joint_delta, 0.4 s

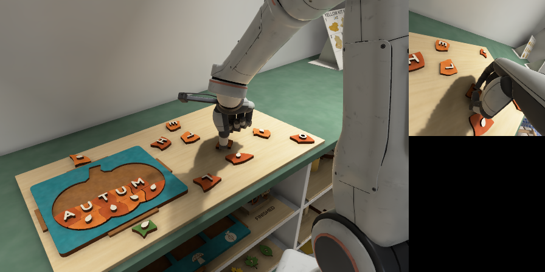R joints 38 7 126 -68 26 79, 455 -383 827, 3 -5 -100, 33 -94 5, 4, tips 25 47 155, 26 83 157, 9 61 99, -14 57 89, -30 56 80. Torso joints 397. Base. Camera 110 336 1313, 43 -75 -50, -87 -49 -3

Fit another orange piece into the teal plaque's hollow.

R443461481551619455496t500507497i501493497m500500493r500501493l500502495 B500500500
